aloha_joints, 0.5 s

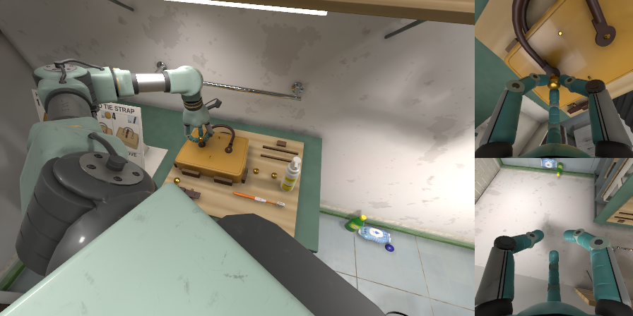R joints 75 65 -43 130 116 -115 6, 478 -298 425, 60 13 -79, -4 99 13, 38, tips 0 -27 147, 23 13 146, -23 13 146. L joints 42 79 -60 99 106 -89 153, 381 512 117, 0 -1 -100, 31 -95 0, 18, tips 0 18 146, 15 -9 146, -15 -8 146. Torso joints 418. Base. Head 42 53. Camera 80 51 695, 44 40 -80, 67 -74 0
[0.739, 1.379, -1.039, 1.721, 1.844, -1.555, 2.664, 0.13, 0.000, 0.018, 0.146, 0.015, -0.009, 0.146, -0.015, -0.008, 0.146, 1.310, 1.133, -0.755, 2.269, 2.018, -2.013, 0.111, 0.26, 0.000, -0.027, 0.147, 0.023, 0.013, 0.146, -0.023, 0.013, 0.146, 0.418, 0.000, 0.000, 0.000, 0.736, 0.924]

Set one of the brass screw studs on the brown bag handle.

[0.708, 1.359, -1.048, 1.694, 1.805, -1.505, 2.640, 0.03, 0.000, 0.012, 0.144, 0.007, -0.004, 0.142, -0.008, -0.003, 0.143, 1.309, 1.133, -0.755, 2.270, 2.018, -2.013, 0.111, 0.27, 0.000, -0.028, 0.147, 0.023, 0.013, 0.147, -0.023, 0.014, 0.147, 0.418, 0.000, 0.000, 0.000, 0.734, 0.924]
